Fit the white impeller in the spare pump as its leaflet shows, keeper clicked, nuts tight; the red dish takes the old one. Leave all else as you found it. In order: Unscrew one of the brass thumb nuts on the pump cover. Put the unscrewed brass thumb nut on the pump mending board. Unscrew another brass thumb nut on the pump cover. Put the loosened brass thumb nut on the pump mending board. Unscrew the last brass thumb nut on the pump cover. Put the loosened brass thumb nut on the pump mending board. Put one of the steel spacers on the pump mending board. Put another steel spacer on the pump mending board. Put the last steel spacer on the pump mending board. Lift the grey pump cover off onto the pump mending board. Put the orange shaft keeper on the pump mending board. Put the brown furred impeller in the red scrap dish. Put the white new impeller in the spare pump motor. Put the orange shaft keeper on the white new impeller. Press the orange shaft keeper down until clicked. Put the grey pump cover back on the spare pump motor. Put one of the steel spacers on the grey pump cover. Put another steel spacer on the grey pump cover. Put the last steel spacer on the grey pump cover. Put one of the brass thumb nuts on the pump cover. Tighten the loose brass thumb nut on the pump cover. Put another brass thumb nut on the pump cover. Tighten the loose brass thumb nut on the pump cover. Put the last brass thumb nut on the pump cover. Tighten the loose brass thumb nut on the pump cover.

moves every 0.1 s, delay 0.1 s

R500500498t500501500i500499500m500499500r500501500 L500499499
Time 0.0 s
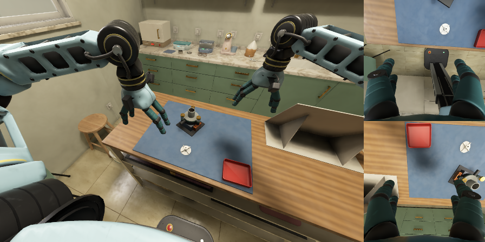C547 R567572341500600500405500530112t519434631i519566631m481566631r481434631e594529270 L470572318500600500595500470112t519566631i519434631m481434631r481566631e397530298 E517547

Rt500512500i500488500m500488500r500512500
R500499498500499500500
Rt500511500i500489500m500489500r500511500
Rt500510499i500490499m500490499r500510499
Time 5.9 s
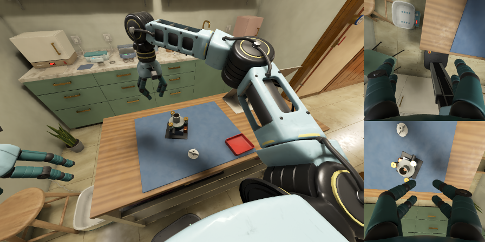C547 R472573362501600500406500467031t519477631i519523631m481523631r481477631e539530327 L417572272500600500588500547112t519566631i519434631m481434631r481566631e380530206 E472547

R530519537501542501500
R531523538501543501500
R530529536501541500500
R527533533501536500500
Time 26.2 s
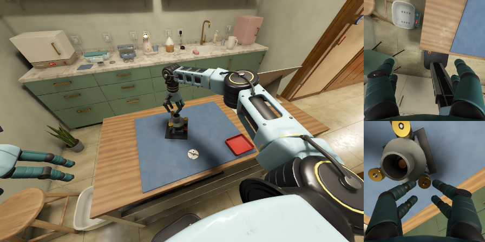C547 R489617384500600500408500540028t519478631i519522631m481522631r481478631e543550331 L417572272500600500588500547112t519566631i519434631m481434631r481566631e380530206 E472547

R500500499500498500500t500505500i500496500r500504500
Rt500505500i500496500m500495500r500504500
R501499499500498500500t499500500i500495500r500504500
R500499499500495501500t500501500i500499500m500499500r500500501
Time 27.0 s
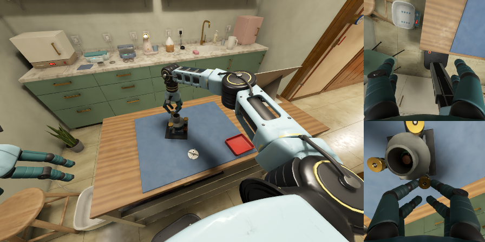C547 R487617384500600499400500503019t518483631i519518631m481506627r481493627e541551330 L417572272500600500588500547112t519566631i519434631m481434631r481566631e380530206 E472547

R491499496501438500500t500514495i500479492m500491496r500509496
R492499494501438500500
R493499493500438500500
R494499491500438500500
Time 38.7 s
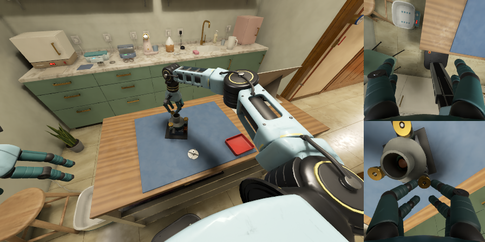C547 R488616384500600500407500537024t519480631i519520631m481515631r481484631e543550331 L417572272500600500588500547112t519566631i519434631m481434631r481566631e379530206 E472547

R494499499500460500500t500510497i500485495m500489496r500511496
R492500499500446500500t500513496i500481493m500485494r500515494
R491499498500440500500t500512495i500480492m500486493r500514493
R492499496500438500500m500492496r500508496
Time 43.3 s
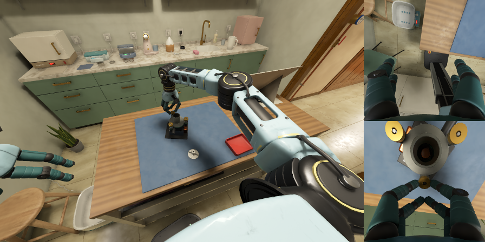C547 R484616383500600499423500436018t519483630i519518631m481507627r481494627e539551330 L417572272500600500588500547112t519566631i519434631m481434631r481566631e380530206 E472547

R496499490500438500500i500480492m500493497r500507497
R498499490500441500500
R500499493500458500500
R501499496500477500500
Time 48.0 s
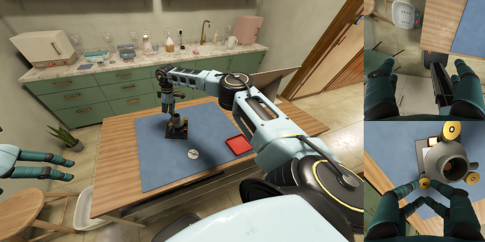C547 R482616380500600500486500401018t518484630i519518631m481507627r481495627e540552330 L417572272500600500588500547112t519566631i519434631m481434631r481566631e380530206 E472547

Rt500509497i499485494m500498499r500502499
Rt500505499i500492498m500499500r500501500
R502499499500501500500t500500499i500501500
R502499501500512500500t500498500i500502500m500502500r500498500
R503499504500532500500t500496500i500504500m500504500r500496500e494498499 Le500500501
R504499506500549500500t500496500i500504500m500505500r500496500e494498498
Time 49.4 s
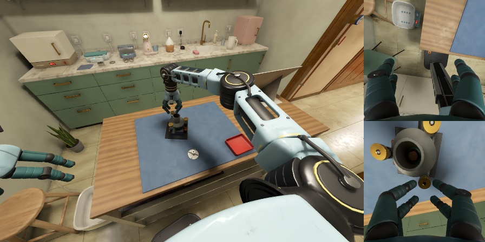C547 R487616384500600499401500512029t518478631i519523631m481521630r481479631e542551331 L417572272500600500588500547112t519566631i519434631m481434631r481566631e380530206 E472547

R506500498500533500500
R503500498
hold
Rm500500501
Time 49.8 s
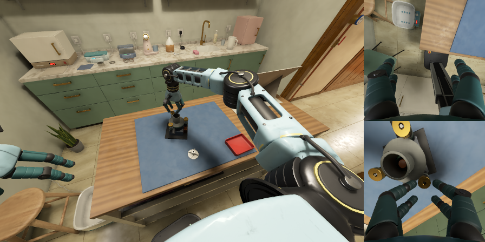C547 R489617384500600500408500540029t518478631i519523631m481522631r481478631e543550331 L417572272500600500588500547112t519566631i519434631m481434631r481566631e380530206 E472547

hold
Rt500504501i500494500m500496501r500505500
R501499499500499500500m500495500
Rt500504500i500494500m500494500r500505500
R500499499500498500500t500505500i500497500m500494500r500505500
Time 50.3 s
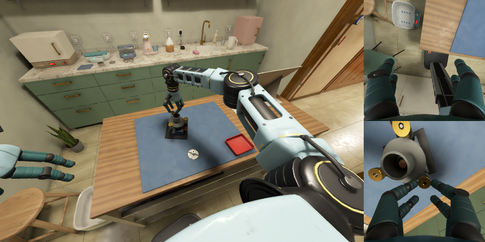C547 R489617384500600499408500539022t518481632i519519632m481519631r481482631e543550331 L417572272500600500588500547112t519566631i519434631m481434631r481566631e380530206 E472547

R500499499501498500500t500504498i500494497m500495498r500505498
R500499499501497500500t500507498i500490496m500492497r500508497
R500499499500494500500i500490496
R497499499500479500500t500508498i500488497m500493498r500506498
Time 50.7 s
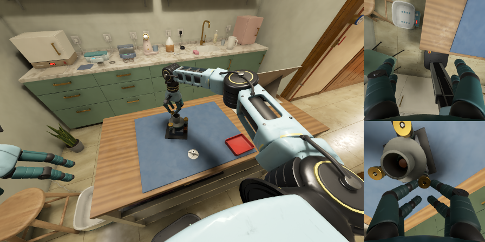C547 R488617384500600500407500536020t518483631i519518631m481511629r481489629e543550331 L417572272500600500588500547112t519566631i519434631m481434631r481566631e379530206 E472547

R494499499500460500500r500504499
R492499499500446500500i500488496m500497499r500503499
R491499497500440500500t500509497i500485495m500497499r500504499
R492499496500438500500t500510496i500483494m500495498r500505498
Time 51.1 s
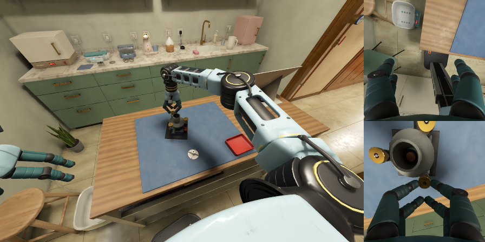C547 R486617384500600500401500485019t518483631i519518632m481507628r481492628e540551330 L417572272500600500588500547112t519566631i519434631m481434631r481566631e380530206 E472547

R492499494500438500500t500511496i500481493m500494497r500506497
R494499492500438500500t501512495i500479491m500492496r500507496
R495499491500438500500t501513495i500478491m500492496r500508496
R497499490500438500500m500492496
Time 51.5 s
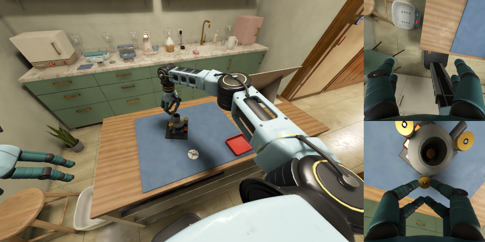C547 R483616382500600500435500424018t519484631i519518631m481506627r481494627e539552330 L417572272500600500588500547112t519566631i519434631m481434631r481566631e380530206 E472547

R498499490500441500500
R500499492500458500500
R502499495500477500500
hold
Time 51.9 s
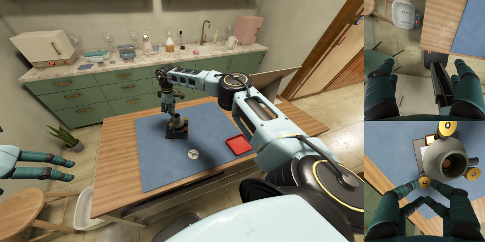C547 R482616380500600499483500401018t519484631i519518631m481506627r481494627e540552330 L417572272500600500588500547112t519566631i519434631m481434631r481566631e380530206 E472547

hold
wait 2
Rt500506498i500489496m500496498r500504498
R504499500500505500500t500501500i500500499m500499500r500499500
R505499502500522500500t500498500i500502500m500502500r500498500
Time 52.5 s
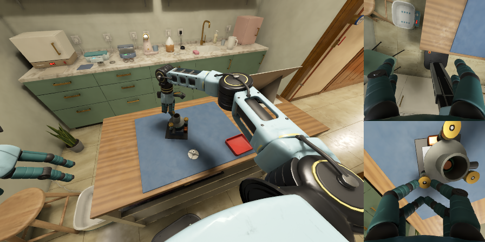C547 R482616380500600499485499401019t519483631i519518631m481506627r481494627e540552330 L417572272500600500588500547112t519566631i519434631m481434631r481566631e380530206 E472547

R506499505500541500500t500496500i500504500m500504500r500496500
R507500507500555500500t500494499i500505499m500510501r500491501
R507500507500561500500t500495500i500505500m500512503r500489503e495497499 Le500501502
R508500506500563500500t500498500i500501500m500511503r500490503
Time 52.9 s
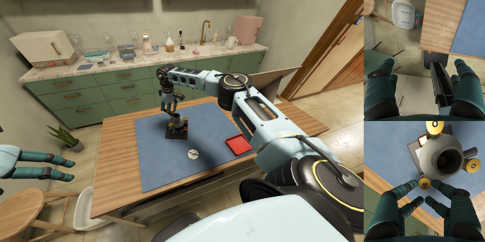C547 R483616382500600499444499417028t519478631i519523631m481512628r481488628e539552330 L417572272500600500588500547112t519566631i519434631m481434631r481566631e380530206 E472547

R509499505500563500500i500499500m500508502r500492502
R510498504500563500500m500505501r500495501
R511499502500563500500r500497501
R511499499500563500500
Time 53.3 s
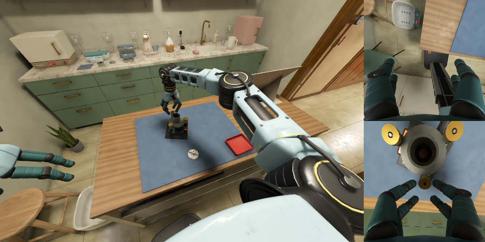C547 R486616384500600500403500476030t519477631i519523631m481521631r481479630e540550330 L417572272500600500588500547112t519566631i519434631m481434631r481566631e380530206 E472547

R511499498500559500500
R508499498500542500500
R505499498500523500500
hold
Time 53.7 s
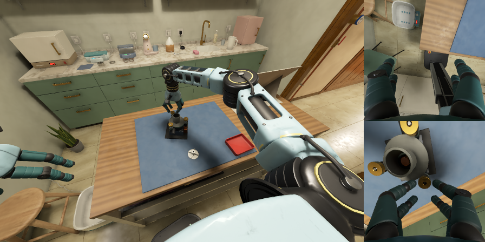C547 R488616384500600500407500536030t519477631i519523631m481522631r481478631e543550331 L417572272500600500588500547112t519566631i519434631m481434631r481566631e379530206 E472547

hold
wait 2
R501500499500499500500t500505500i500495500m500496500r500505500
hold
R500500499500498500500t500505500i500495500m500496500r500505500
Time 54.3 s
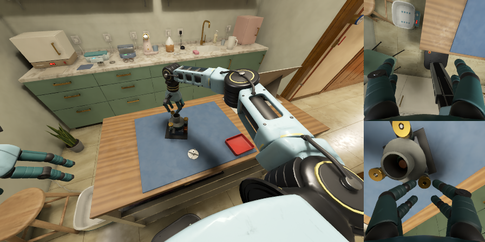C547 R489616384500600500408500540026t519480631i519521631m481520631r481480631e543550331 L417572272500600500588500547112t519566631i519434631m481434631r481566631e380530206 E472547

R500499499500498500500t500505500i500495500m500496500r500505500
R500499499500498500500t500501500i500499500m500498500r500501500
R500499499500495500500t500505498i500492497m500494498r500507498
R497499499500478500500t500510496i500485494m500488495r500513495
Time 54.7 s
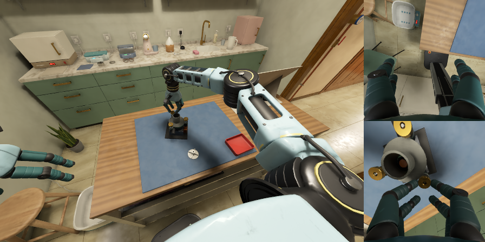C547 R488616384500600500407500537021t519482632i519519632m481516631r481484631e543550331 L417572272500600500588500547112t519566631i519434631m481434631r481566631e379530206 E472547

R494499500500460500500t500514494i500480491m500483492r500518492
R492499499500446500500t500513495m500487494r500513494
R491499497500440500500t500514495i500479492m500491497r500509496
R491499495500438500500m500492497
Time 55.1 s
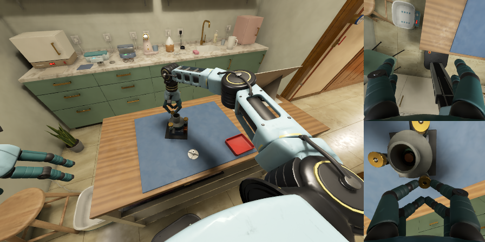C547 R486616384500600499400500494018t519483630i519518631m481507627r481495627e540551330 L417572272500600500588500547112t519566631i519434631m481434631r481566631e380530206 E472547

R492499494500438500500
R493499493500438500500
R494499491501438500500
R496499490501438500500
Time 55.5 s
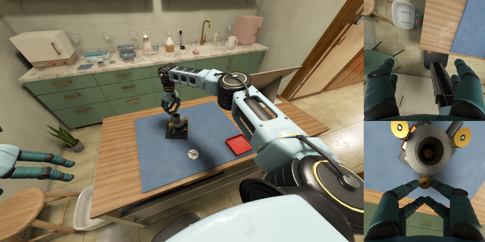C547 R483616383500600499429500430018t519484631i519518631m481506627r481495627e539551330 L417572272500600500588500547112t519566631i519434631m481434631r481566631e380530206 E472547

R498499490500441500500
R500499492500458500500
R501499495500477500500
hold
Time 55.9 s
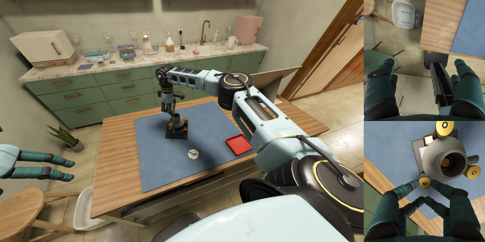C547 R482616380500600500482500402018t519484631i519518631m481506627r481495627e540551330 L417572272500600500588500547112t519566631i519434631m481434631r481566631e380530206 E472547

hold
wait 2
R503499499500501500500t500506498i500489496m500496498r500504498
R503499500500505500500t500499500i500501500m500501500r500501500
R504499503500522500500t500498500i500502500m500502500r500498500
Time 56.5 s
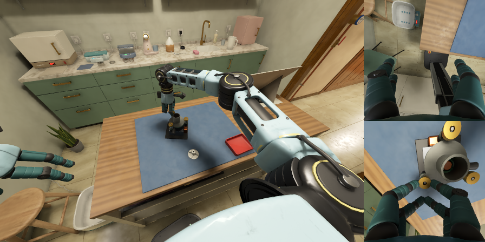C547 R482616380500600500485500401019t519483631i519518631m481507627r481494627e540551330 L417572272500600500588500547112t519566631i519434631m481434631r481566631e380530206 E472547

R505499505500541500500t500496500i500504500m500504500r500496500
R506500507500555500500t500495500i500505500m500508501r500490501
R507500507500561500500t500496500m500510502r500488502
R508500506500563500500t500498500i500501500m500510503r500489503
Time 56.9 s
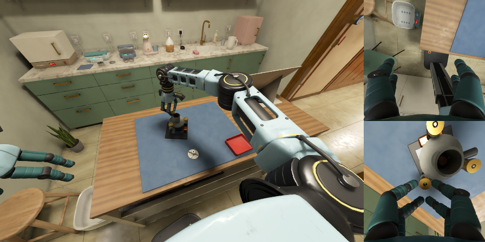C547 R483616382500600500443500418028t519479631i519523631m481512628r481489628e539552330 L417572272500600500588500547112t519566631i519434631m481434631r481566631e379530206 E472547

R509499504500563500500m500508502r500492502e501497499
R510499503500563500500m500505502r500495502e502496500
R511499502500563500500m500503501
R511499500500563500500m500502501r500498501
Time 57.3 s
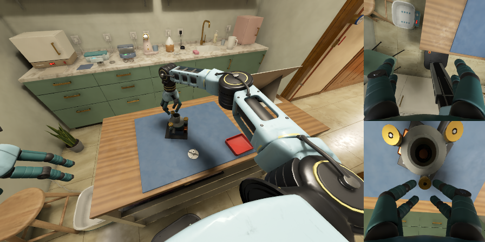C547 R486616384500600500403500476030t519477631i519523631m481521630r481479631e540550330 L417572272500600500588500547112t519566631i519434631m481434631r481566631e380530206 E472547

R510499498500559500500
R508499497500542500500r500499500
R505499498500523501500
hold
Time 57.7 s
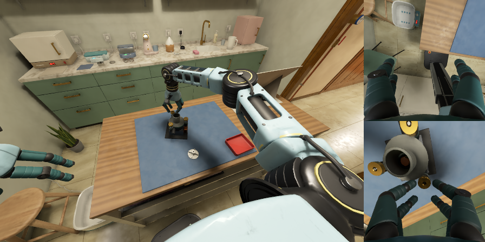C547 R488616384500600500407500536030t519477631i519523631m481522631r481478631e543549331 L417572272500600500588500547112t519566631i519434631m481434631r481566631e380530206 E472547

hold
R500499499500500500500
hold
hold
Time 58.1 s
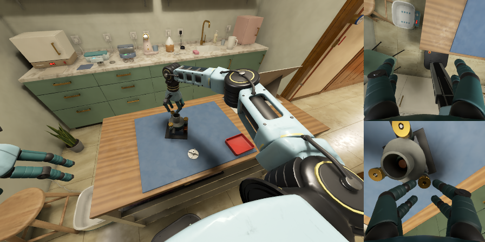C547 R488616384500600500408500540030t519477631i519523631m481522631r481478631e543549331 L417572272500600500588500547112t519566631i519434631m481434631r481566631e380530206 E472547

hold
R501500499500499500500t500504500i500494500m500495500r500505500
hold
R501500499500498500500t500504500i500494500m500495500r500505500
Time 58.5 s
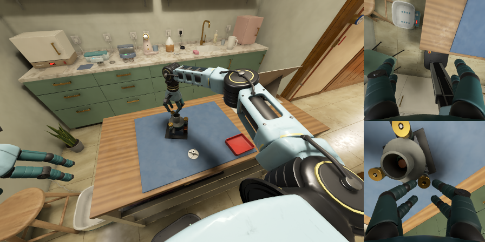C547 R488616384500600500408500539023t519480631i519520631m481519631r481480631e543550331 L417572272500600500588500547112t519566631i519434631m481434631r481566631e380530206 E472547

R501499498500498500500t500504500i500495500m500495500r500505500
R501499498500498500500t500500501i500498499m500499500r500502500
R500499499500495500500t500504499i500491497m500493498r500507498
R497499499500478500500t500509496i500483493m500487494r500513494
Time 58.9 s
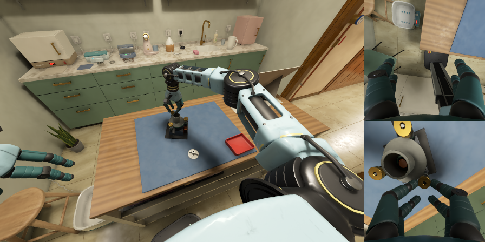C547 R488616384500600500407500537021t519481631i519518632m481515631r481485631e543550331 L417572272500600500588500547112t519566631i519434631m481434631r481566631e380530206 E472547

R494499500501460500500t500513495i500479491m500482492r500518492
R492499499501446500500r500514493
R492499498501440500500t500513495i500478491
R492499496500438500500r500509496
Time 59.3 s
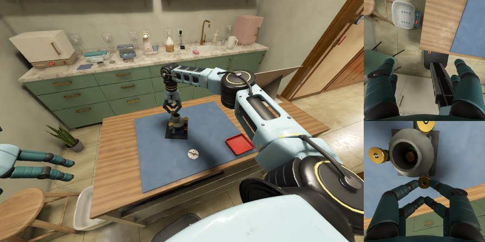C547 R486616384500600500401500485018t519483630i519517631m481506627r481494627e541550330 L417572272500600500588500547112t519566631i519434631m481434631r481566631e380530206 E472547

R492499494500438500500
R494499493500438500500
R495499492500438500500
R497499490500438500500
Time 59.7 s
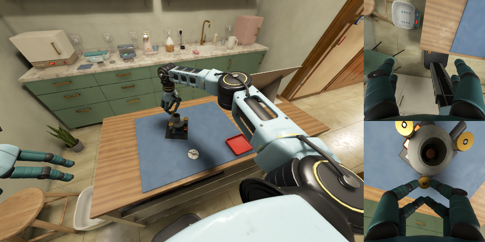C547 R483616382500600499435499424018t519484630i519517631m481506627r481494627e539551330 L417572272500600500588500547112t519566631i519434631m481434631r481566631e380530206 E472547

R498499490501441500500
R500499493501458500500
R501499496500477500500
hold
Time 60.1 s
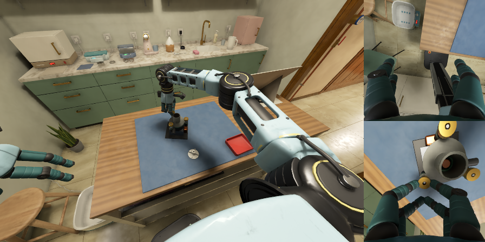C547 R482616380500600500484500401018t519484630i519517631m481506627r481494627e540551330 L417572272500600500588500547112t519566631i519434631m481434631r481566631e380530206 E472547

hold
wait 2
R503499500t500506498i500489496m500496498r500504498
R503499500501505500500t500501500i500501500m500499500r500499500
R504499503501522500500t500498500i500502500m500502500r500498500
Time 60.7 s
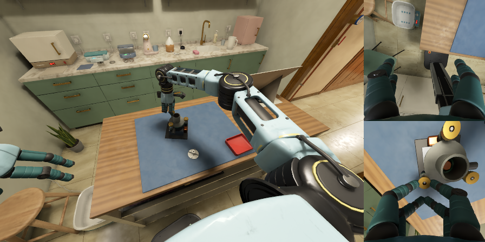C547 R482616380500600499486499401018t519483630i519518631m481506627r481494627e540551330 L417572272500600500588500547112t519566631i519434631m481434631r481566631e380530206 E472547

R505499506500541500500t500496500i500504500m500504500r500496500
R506499507500555500500t500495500i500504500m500505500r500496500
R507500507500561500500t500497500
R508500506500563500500t500499500e497497499
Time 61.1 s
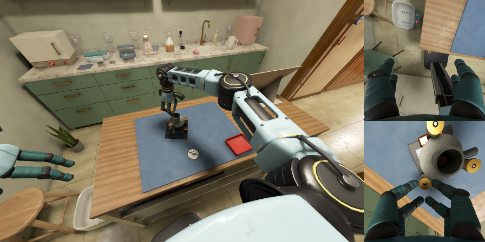C547 R483616382500600500443500418027t519479631i519522632m481510627r481490628e539552330 L417572272500600500588500547112t519566631i519434631m481434631r481566631e380530206 E472547

R509500505500563500500m500506502r500494502
R510499503500563500500m500508502r500492502
R511498501500563500500t500499501m500509503r500491503
R511499499500563500500m500507502r500493502
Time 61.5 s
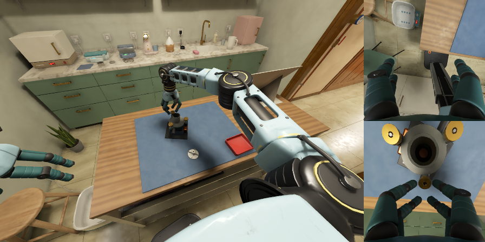C547 R485616384500600500403500476029t519479631i519523632m481516629r481484629e540550330 L417572272500600500588500547112t519566631i519434631m481434631r481566631e380530206 E472547

R511499498500559500500t500499500i500499499
R508499498500542500500m500503501r500497501
R505499498500523501500
hold
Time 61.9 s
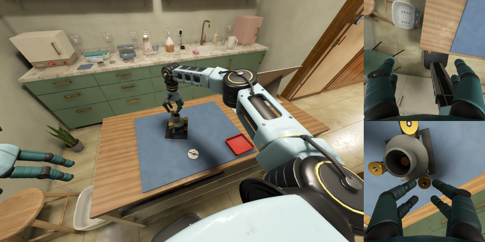C547 R488616384500600500407500536029t519478631i519522631m481521631r481479631e543549331 L417572272500600500588500547112t519566631i519434631m481434631r481566631e380530206 E472547

hold
R500499499500500500500
hold
hold
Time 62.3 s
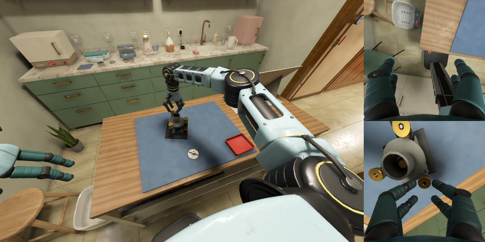C547 R489616384500600500408500540029t519477631i519522631m481522631r481478631e543549331 L417572272500600500588500547112t519566631i519434631m481434631r481566631e380530206 E472547

R501500499
Rt500504500i500496500m500495500r500505500
R501500499500499500500
R501499499500498500500t500504500i500496500r500505500
Rt500504500i500496500m500495500r500505500
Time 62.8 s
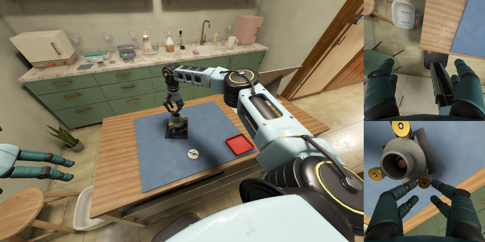C547 R488616384500600500408500539023t519481631i519520631m481518631r481482631e543549331 L417572272500600500588500547112t519566631i519434631m481434631r481566631e380530206 E472547

R501499499500498500500t500502500i500501500
R500499499500498500500t500503499i500493498m500494498r500506498
R499499499500487500500t500507497i500487495m500489495r500511495
R496499499500469500500t500510496i500481493m500486493r500515493
